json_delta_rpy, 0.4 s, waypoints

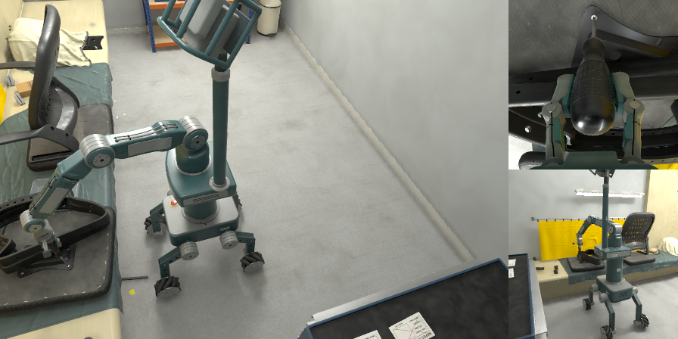R 645 158 264, 0 -1 -100, 98 21 0, 31. Base. Camera 192 1013 1569, -28 -59 -75, -94 33 9

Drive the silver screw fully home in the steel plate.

{"arm": {"position": {"x": -0.2, "y": 1.2, "z": 5.5}, "rotation": {"roll": 0.1, "pitch": 0.1, "yaw": -16.7}, "grip": 0.00}, "base": {"forward": 0.0, "left": 0.5, "turn_left": 0.0}}
